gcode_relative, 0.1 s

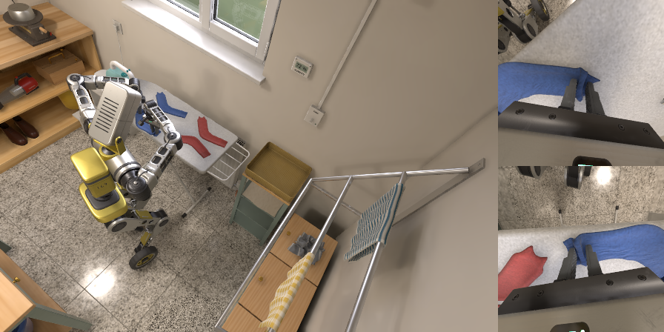R 347 201 894, 1 0 -100, -42 91 -1, 19. L 354 403 894, 1 0 -100, 52 85 1, 18. Base. Camera -120 -891 2195, 49 35 -80, 75 -64 18

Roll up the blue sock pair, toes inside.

T1 G91 G1 X0.0 Y0.0 Z0.0 A0.0 B0.0 C0.0 S18.1
T2 G91 G1 X-0.3 Y-0.3 Z0.0 A0.0 B0.0 C0.0 S18.0
